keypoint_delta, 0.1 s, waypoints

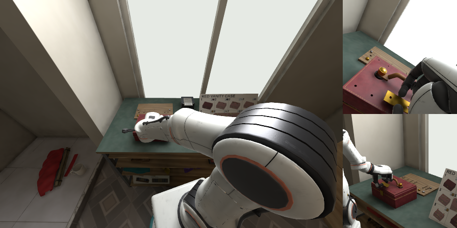R -134 596 508, -5 97 25, 4 -25 97, 8, tips 25 45 155, 26 86 156, 9 64 89, -14 60 80, -31 59 73. Base. Camera 709, 0 67 74, 100 0 0

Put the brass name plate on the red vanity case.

R507502502493497509493501492t501509496i501491496m500500500r500500500l501500501 B500500500
